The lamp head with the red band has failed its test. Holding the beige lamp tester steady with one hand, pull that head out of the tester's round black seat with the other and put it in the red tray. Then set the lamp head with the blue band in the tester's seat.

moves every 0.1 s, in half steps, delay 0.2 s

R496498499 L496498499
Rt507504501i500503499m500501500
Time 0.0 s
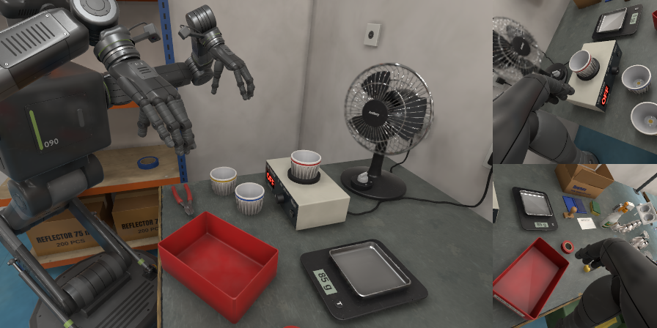C528 R464551369500600500586500450096t515488623i521606624m504606625r487607622l472604602e391532328 L489553464499600500413500550096t515512623i521394624m504394625r487393622l472396602e454549540

Rt537527501i501509496m500509499r500504499
Rt558557487i503525486m500522495r499513495l497504497 L498496500
Rt549581466i505530479m500538483r497528485l494509493
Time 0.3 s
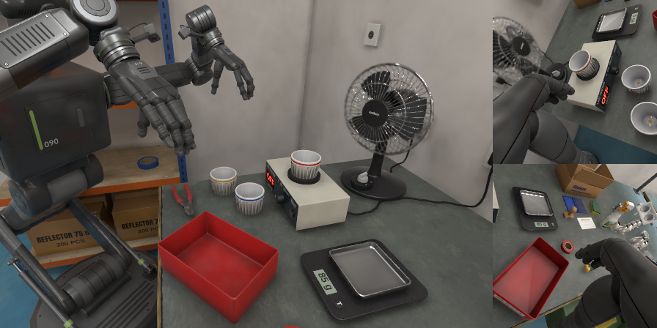C528 R463551369500600500586500450096t517489623i521606624m504606625r487607622l472604602e391532328 L489554464499600500413499550096t515512623i521394624m504394625r487393622l472396602e454549540

Rt509586453i504527478m500535479r496530480l490516486
Rt485560464r496521484l491516485
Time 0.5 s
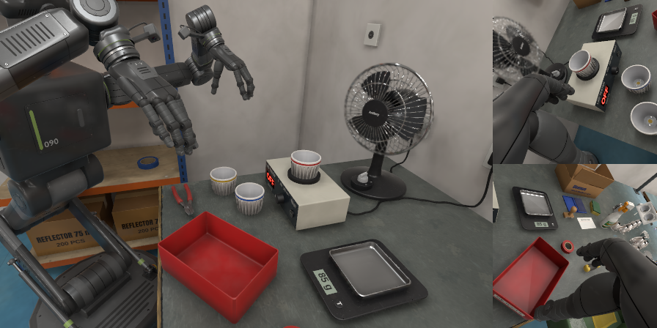C528 R463551369500600500586500450088t554513623i522616620m504617624r487612620l471605602e391532328 L489553464499600500413499550096t515512623i521394624m504394625r487393622l472396602e454549540

Rm501508492r498510490l494510489
Rt487512492i501505494m501503497r499505495l497505494
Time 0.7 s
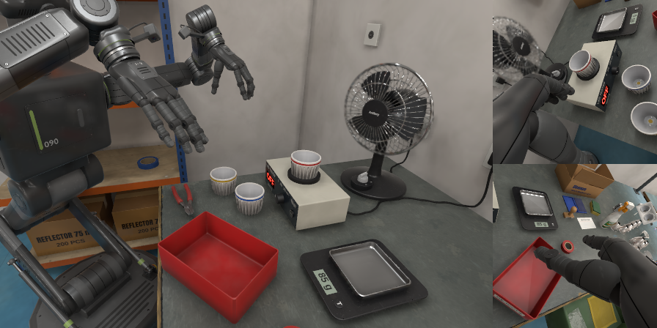C528 R463551369500600500586500450054t579571594i525635607m504645610r485634608l466611597e391532328 L489553464499600500413499550096t515512623i521394624m504394625r487393622l472396602e454549540

Rt493505497i501504496l498504496
R505506505500496498500m500501499l499503497 L505500493
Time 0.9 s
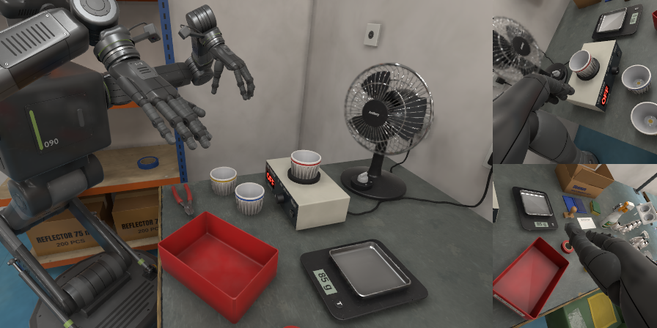C528 R463551369500600500586500450032t563599577i526639602m504652603r483642600l462620589e391532328 L489553464499600500413499550096t515512623i521394624m504394625r487393622l472396602e454549540

R518520515499488494500t498501501i501503496l500502497 L521506481
R535540527499478492500i500503496l500500499 L539512469
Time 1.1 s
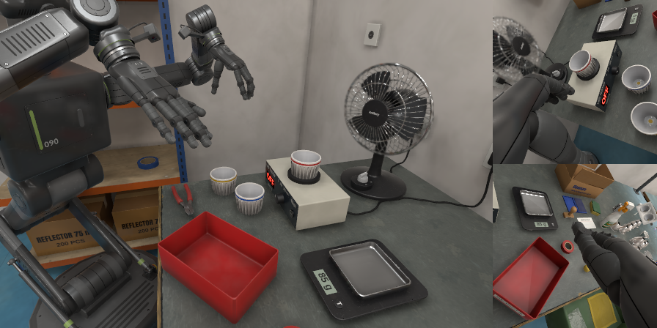C528 R463551369500600500586500450029t558603574i526641601m505653602r482645597l460621587e391532328 L489553464499600500413499550096t515512623i521394624m504394625r487393622l472396602e454549540

R547554537500472488500i500501499l500499500 L552514461
R553560542500468486500t501500500l500499501 L561516454
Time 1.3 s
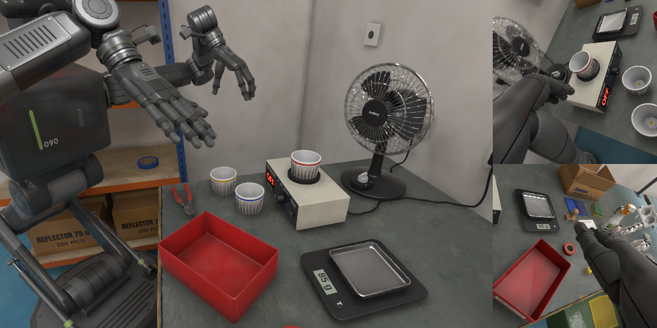C528 R465552371501600500588499453029t556604574i527643598m505653602r482645597l460623586e392533328 L491554462499600500413500550096t515512623i521394624m504394625r487393622l472396602e455549538

R554564546498466486500t499500500l499502497 L567518451500500498500
R556566546498464486500t501500500i500501499l499503496 L570518447
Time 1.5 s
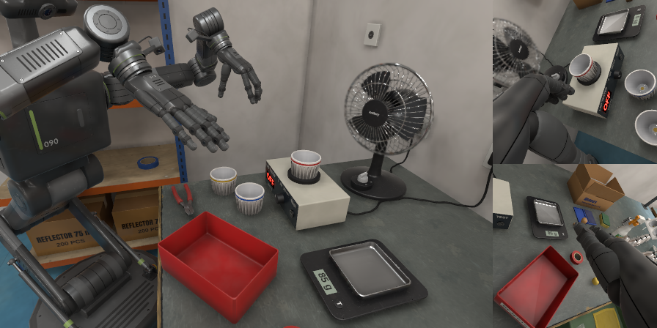C528 R470558374505600500592496461030t556604574i527645596m505654602r482645597l461621588e394537329 L496556459499600500414499550096t515512623i521394624m504394625r487393622l472396602e458550535

R558566546498464484500t497501500 L572520447
R559566544498464484500t495502500 L572518447e529502448
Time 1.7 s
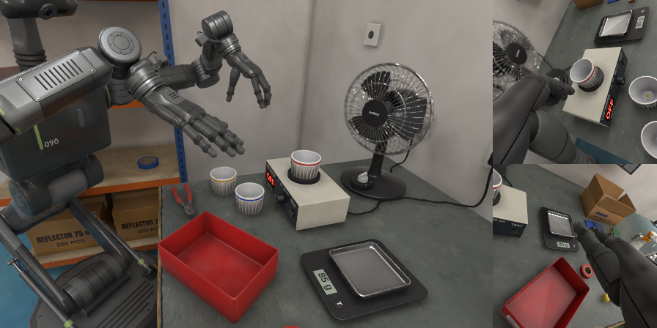C528 R476564379509600500596491472031t557604574i527644597m505654602r482645597l461619590e396541330 L503558454499600500414499550096t515512623i521394624m504394625r487393622l472396602e462550530

R559566544498466484500t496501500 L572520449
R558566546500466484500t499500500 L570518447
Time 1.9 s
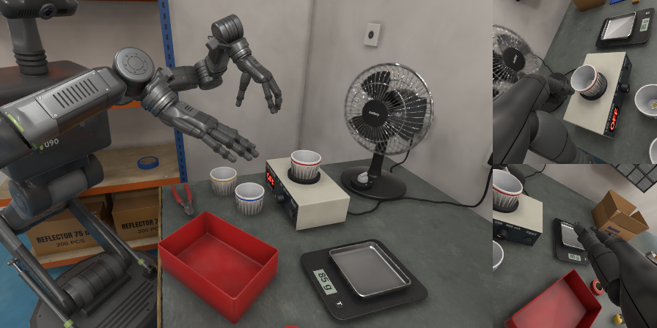C528 R482571383514599501598486485031t557604574i527645596m505654602r482645597l460620589e398546331 L511560448499600500414499550096t515512623i521394624m504394625r487393622l472396602e466551524

R559566544500466484500t503499500 L570522449
R559566540500464486500 L567524451
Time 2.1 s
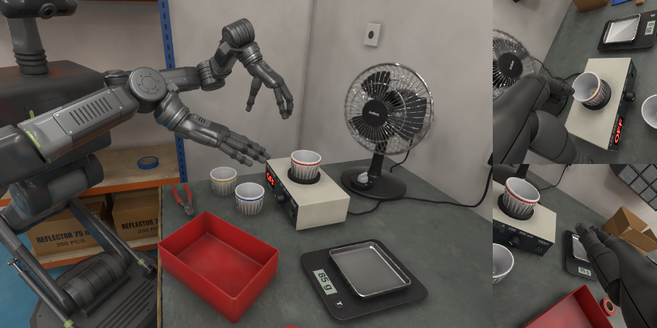C528 R489578388519598502598481497030t553605574i527645595m505654602r482645597l460620588e400551333 L518562443499600500414499550096t515512623i521394624m504394625r487393622l472396602e469551519

R559568538498464486500 L565528454
R560566532500474488500 L556528457
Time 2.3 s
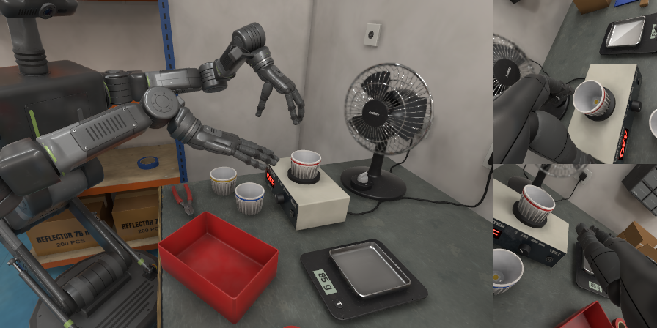C528 R495584393524597504597476508030t554604574i527645595m505654602r482645597l460620588e402556335 L525564438499600500414499550096t515512623i521394624m504394625r487393622l472396602e471551512

R556562530501486492500t501500500 L547528464
R551554523501496496500 L538528471
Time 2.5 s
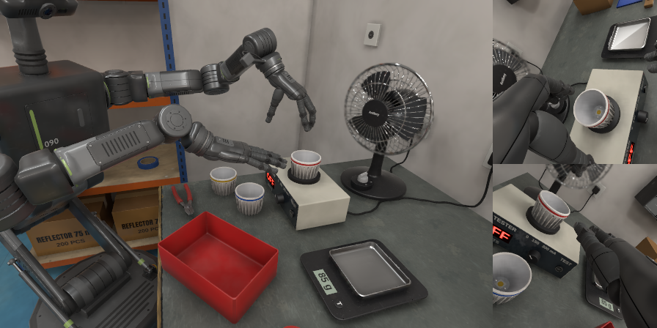C528 R501591397527596507594472521031t556604574i527645595m505654602r482645597l460620588e404561339 L532568433499600500414499550096t515512623i521394624m504394625r487393622l472396602e473552506

R544546518t499500500 L531528478
R537536513t497501500 L523526481
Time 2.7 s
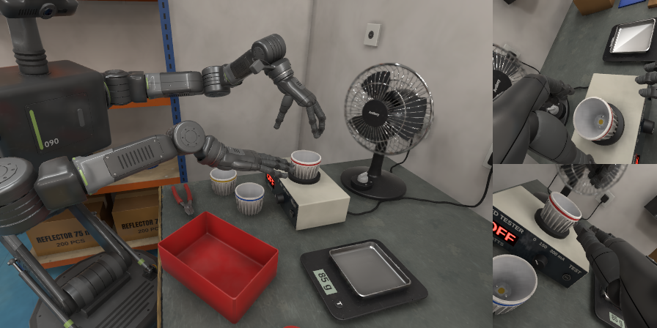C528 R508598400529595509592470526031t556604574i527645595m505654602r482645597l460620588e407565343 L538571430499600500414499550096t515512623i521394624m504394625r487393622l472396602e475553501

R527528510t496501500 L516522484e502502484
R518516504t499500500 L510514489
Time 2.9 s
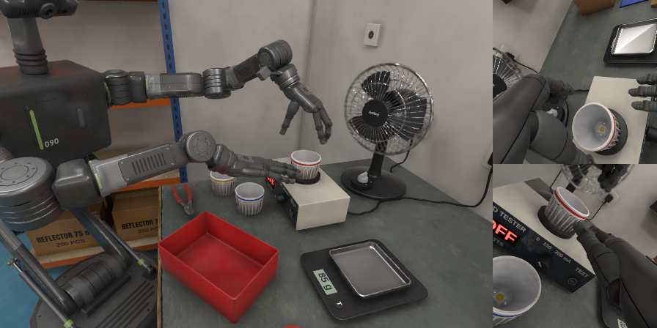C528 R512603402529595509591469527031t557603574i527645595m505654602r482645597l460620588e410567348 L541574427499600500414499550096t515512623i521394624m504394625r487393622l472396602e475554498

R506506501 L503502496
hold
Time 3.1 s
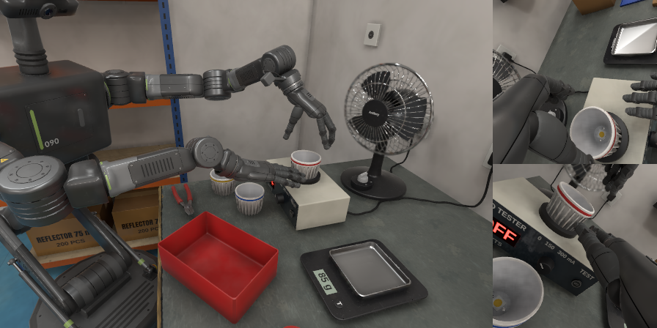C528 R516606403530595509591469527030t554604574i527645595m505654602r482645597l460621588e411568352 L543577426499600500414499550096t515512623i521394624m504394625r487393622l472396602e476554496

hold
R496498499
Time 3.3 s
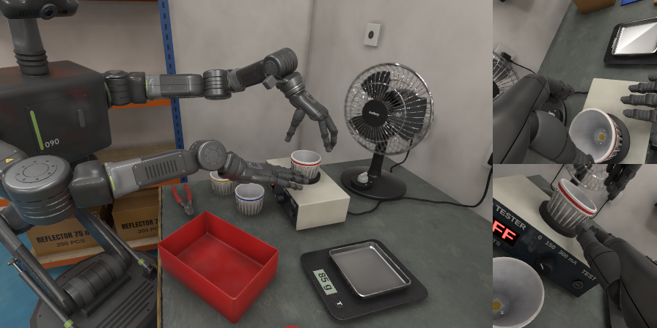C528 R517608404530595509591469526031t555604574i527645595m505654602r482645597l460621588e412569353 L544578425500600500414500550096t515512623i521394624m504394625r487393622l472396602e476554495

hold
hold
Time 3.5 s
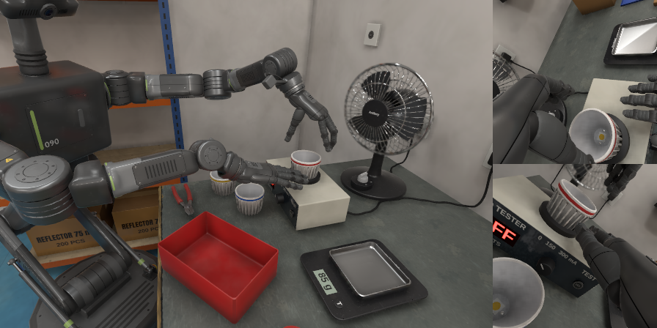C528 R517607404530595509591469526031t555604574i527645595m505654602r482645597l460621588e412569353 L544578425500600500414500550096t515512623i521394624m504394625r487393622l472396602e476554496

R496496499 L496494499
R494494499 L494494499
Rl500502497
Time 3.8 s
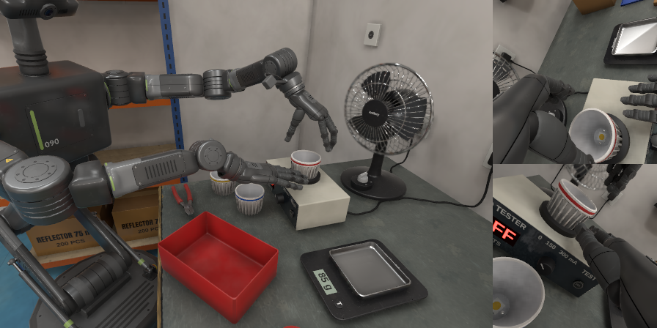C528 R517608404530595509591469526031t555604574i527645595m505654602r482645597l460621588e412569353 L544578425500600500414500550096t515512623i521394624m504394625r487393622l472396602e476554496

hold
hold
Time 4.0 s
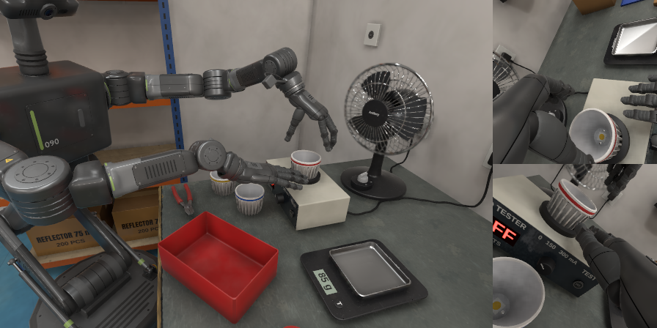C528 R517607404530595508591469526031t555604574i527645595m505654602r482645597l460621588e412569353 L544577425500600500414500550096t515512623i521394624m504394625r487393622l472396602e476554496

R496512501e504492503 L498512500
R496528501e503492505 L498528502
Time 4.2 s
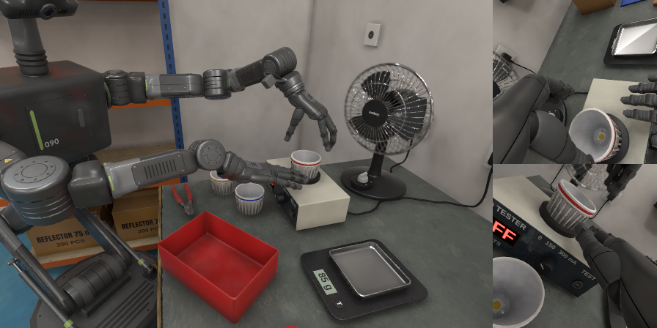C528 R516607403530595508591469526031t555604574i527645595m505654602r482645597l461621588e412569353 L544577425500600500414500550096t515512623i521394624m504394625r487393622l472396602e476554496

R496536501e503502506 L498538502
R498536502 L498538502
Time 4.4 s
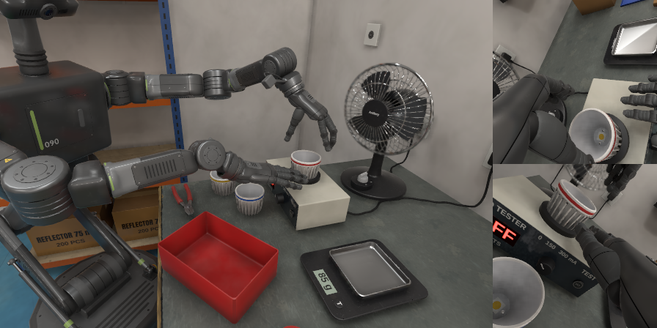C528 R516608404530595509591469526031t555604574i527645595m505654602r482645597l461621588e412568353 L544578425500600500414500550096t515512623i521394624m504394625r487393622l472396602e476554496

R495534503 L496540501
R496528501 L496538501
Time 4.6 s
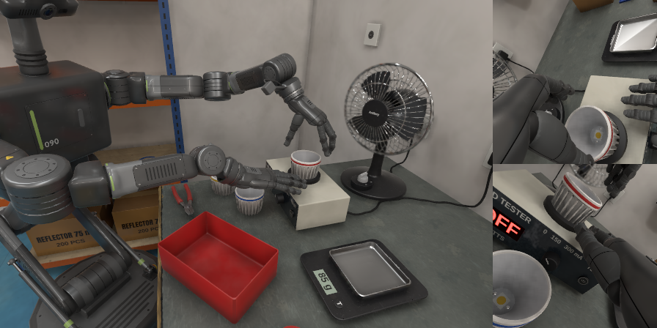C528 R516612404530595509591469526031t555604574i527645595m505654602r482645597l461621588e412568353 L544582426500600500414500550096t515512623i521394624m504394625r487393622l472396602e475556497

R496520501 L496530501
R496516499 L498522502
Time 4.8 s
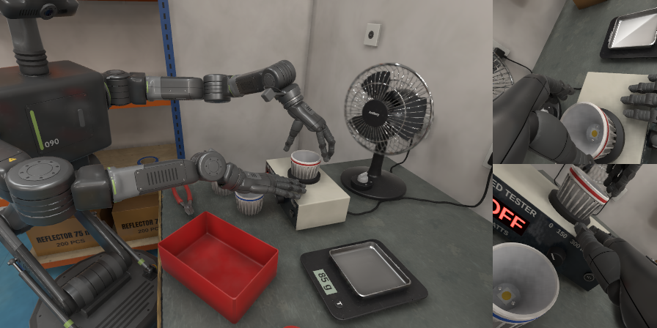C528 R516616404530595508591469526031t555604574i527645595m505654602r482645597l461621588e412570354 L544586426500600500414500550096t515512623i521394624m504394625r487393622l472396602e475558498

R496514499m500498503 L498512500
Ri500498502m500497504l499502497
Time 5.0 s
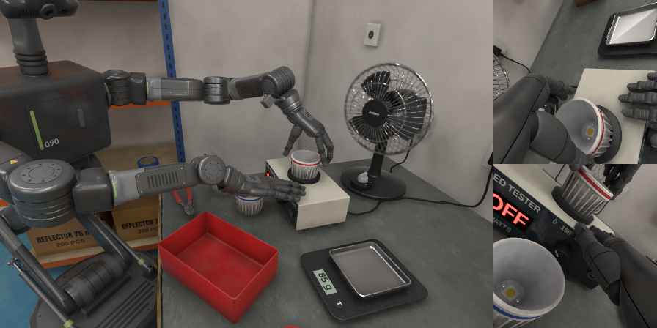C528 R516618404531595509591468526032t555604574i527645595m504655600r482646596l461621588e412571354 L544590426500600500414500550096t515512623i521394624m504394625r487393622l472396602e475560498

Ri500498502r500498502l499502497
Ri500499501m500495505l499502496 L498498500
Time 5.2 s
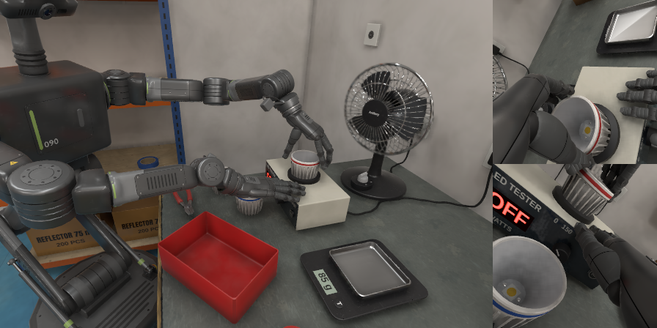C528 R516618404532594509591467526032t555604574i527646594m504656599r482647595l461621587e411572354 L543592426500600500414500550096t515512623i521394624m504394625r487393622l472396602e475561499

Ri500498502r500497503l499502496 L498498500500502498500
Ri500497503m501495505l499502496
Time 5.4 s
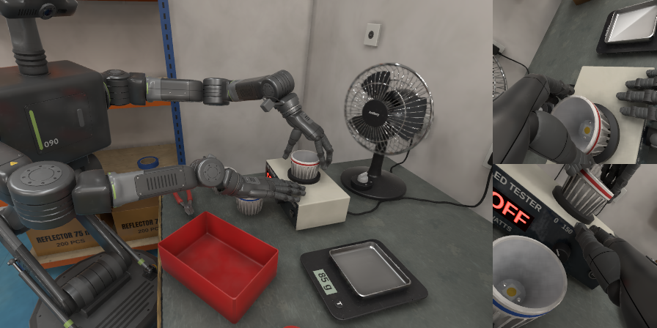C528 R517618404532594509591467526032t555604574i527645595m504656599r482647596l460622587e411572354 L544592426500600500414500550096t515512623i521394624m504394625r487393622l472396602e475561499

Ri500496504r500497504l500502496
R494510499l500502495 Lt500496501i500505501m500505500r500505500l500503502
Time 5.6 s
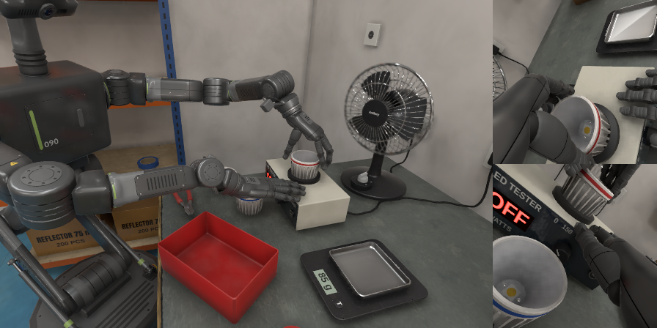C528 R517618404532594509590466526032t555604574i527645594m504656599r482646596l460622587e411572354 L544592426500600500414500551096t515512623i521394624m504394625r487393622l472396602e475561499

R494514499r500497504l500499500 L498498500
R494518499m501495506r501496504l500500499 L498500500t500496501i500505501m500505500r500505500l500503502
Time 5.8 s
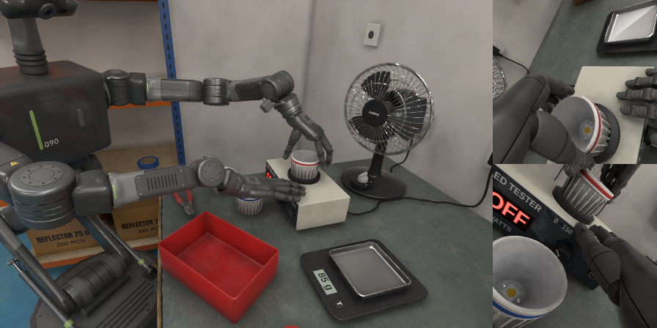C528 R517618404532594509590466526031t555604574i527645595m504655599r482646596l460622587e411572354 L544592426501600500414500551096t515512623i521394624m504394625r487393622l472396602e475561499

R494520499i500496504l500500501 Lt500493500i500506500m500505500r500505500l500504502
R494522499 Lt500494500m500505500r500505500
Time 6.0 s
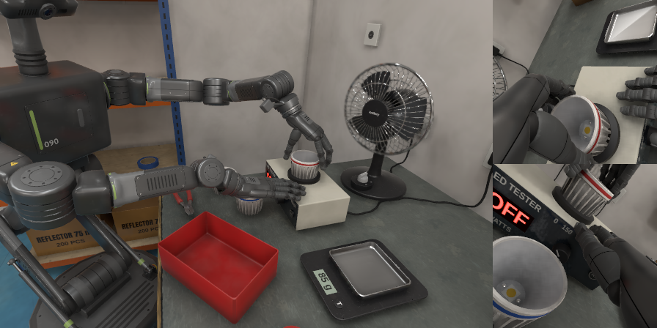C528 R517618405533594509590466526031t555604574i527645595m504655599r482646596l460623585e411572354 L544592426501600500414500551095t515509624i521399625m504398625r488397622l472398604e475561499

R494524499r501495506 Lt500495500i500504500m500505500r500505500l500503501
R492524499i501497504r501495506 Lt500495500i500505500m500505500r500505500
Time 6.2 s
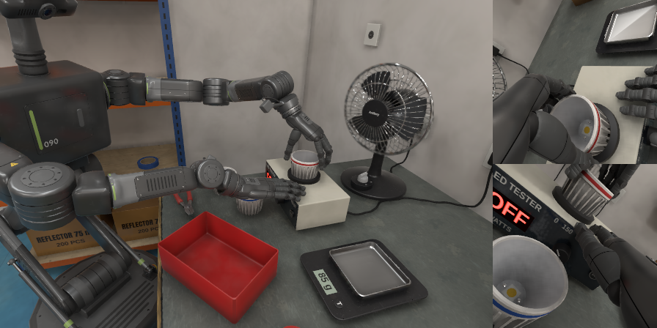C528 R517619405533594509590465526032t555604574i527645594m504656599r482646595l460623585e411573354 L544592426501600500414500551090t515506624i521402626m504400625r488400622l472400605e475561499

R492524499m501494508l500500499 Lt500494500i500505500m500505500r500505500l501500500
Rr501494507 Lt500495500i500499500m500505500r500505500l500504502
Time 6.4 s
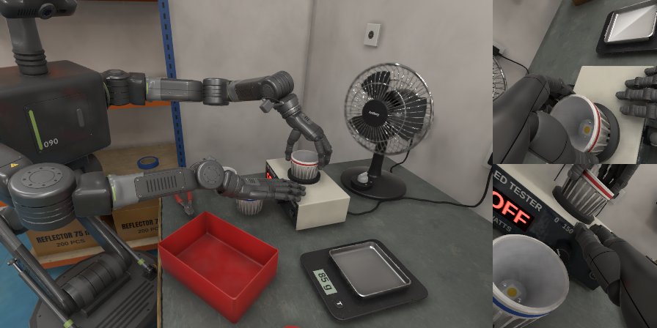C528 R517619405534593510590464526032t555604574i527645594m504656598r482647595l460623585e411573354 L544592426501600500414500551082t515502624i521405625m504404625r488403622l472402606e475561499

Ri500495506m501492510r501493508l500499500 Lt500490501i500505501m500502500r500505500l500507503
Ri500494507m501490511l500499501 Lt501467498i500518501m500508500
